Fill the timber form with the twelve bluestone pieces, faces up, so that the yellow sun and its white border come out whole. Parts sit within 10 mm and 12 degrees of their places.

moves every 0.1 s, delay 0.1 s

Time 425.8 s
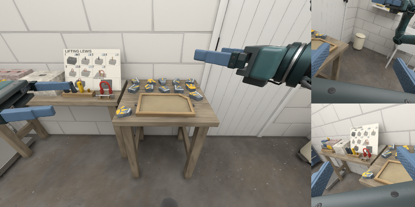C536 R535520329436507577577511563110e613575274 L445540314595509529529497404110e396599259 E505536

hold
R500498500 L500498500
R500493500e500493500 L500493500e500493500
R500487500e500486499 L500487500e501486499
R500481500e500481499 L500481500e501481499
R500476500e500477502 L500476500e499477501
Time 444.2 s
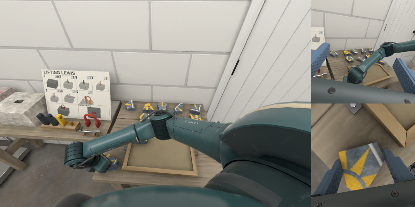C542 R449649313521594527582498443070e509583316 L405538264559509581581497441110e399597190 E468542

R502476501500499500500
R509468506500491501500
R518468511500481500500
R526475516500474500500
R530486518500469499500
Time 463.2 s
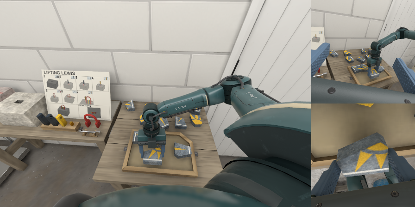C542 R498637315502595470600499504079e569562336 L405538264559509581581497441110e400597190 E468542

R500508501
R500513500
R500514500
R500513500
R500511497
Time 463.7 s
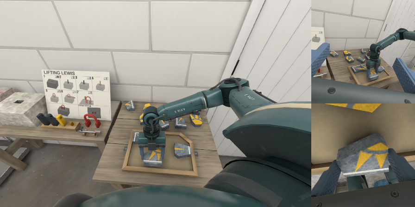C542 R499643315502595470600499503079e568564335 L405538264559509581581497441110e400597190 E468542

R499508495
R500505497
R500502499
hold
R500500500500500500500
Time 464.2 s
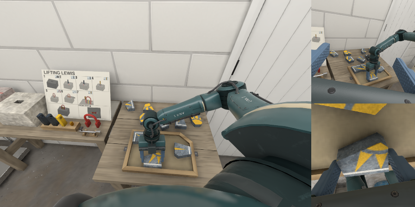C542 R498647314501595470600499503079e567567335 L405538264559509581581497441110e400597190 E468542

hold
hold
R500501499500500500510
R500501499500500500508
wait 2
R501494501
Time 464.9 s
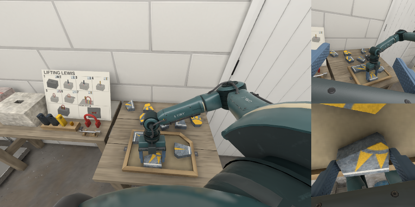C542 R498647314501595470600500503087e567567334 L405538264559509581581497441110e400597190 E468542

R501483501500499500500
R506476508500494500500
R516475519500484500500
R525480530499476500489
R530489536498471499500
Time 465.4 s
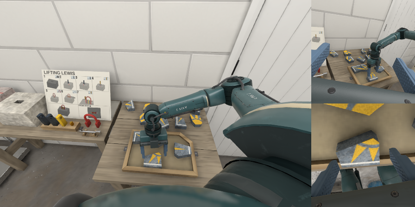C542 R502638318505595470599500514087e570562335 L405538264559509581581497441110e400597190 E468542

R532495538499469499500
R532498539499468499500
R532500539499468499500
R532501539499468499500e506490500
R532500539499468499500
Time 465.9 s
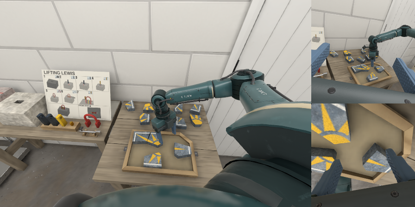C542 R519635338522595476575500566076e575556335 L405538264559509581581497441110e400597190 E468542

R532500539500468499500
R532500538500468499500
R532500538500468499500
R532500539500468499500
R533500539500468499500
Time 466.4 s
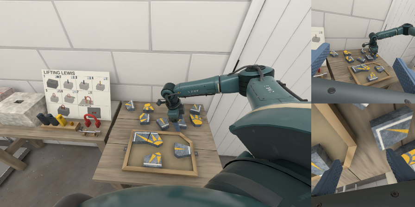C542 R537635359534594492524500597076e580552334 L405538264559509581581497441110e400597190 E468542

R533500539500468499500
R532500539500468499500
R532500539500468498500
R532501538501468498500
R531504537501469499500
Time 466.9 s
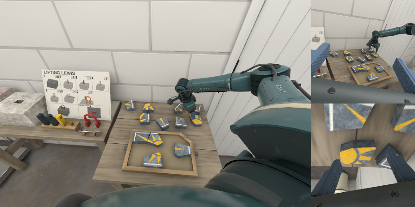C542 R555635381534593512465500594076e587550331 L405538264559509581581497441110e400597190 E468542

R530507536501470499500
R526508531501474499500
R520508524501479499500e502499499
R512506516501486500500
R505502508
